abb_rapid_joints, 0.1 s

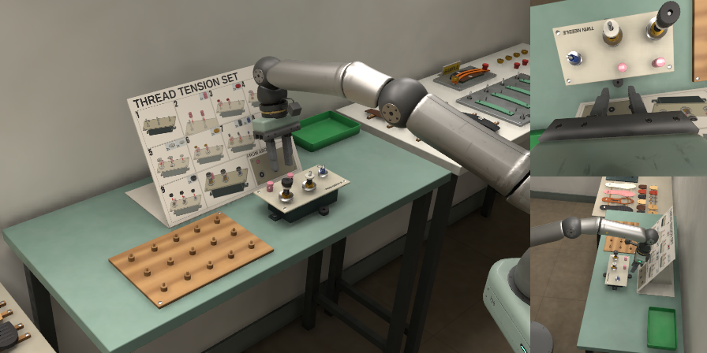R joints 44 67 -12 36 13 94 8, 495 -480 928, -15 24 -96, 85 52 0, 34. Torso joints 516. Base. Camera 745 866 1685, -13 -85 -50, -99 13 4
MoveAbsJ [44.0,66.6,-11.7,36.3,13.1,94.0,7.5], vmax, fine, tool0;
g_MoveTo 34.1;
Set_torso [516.3];
Set_base [0.0,0.0,0.0];

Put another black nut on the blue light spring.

MoveAbsJ [44.4,69.0,-11.4,32.8,12.4,95.8,5.0], vmax, fine, tool0;
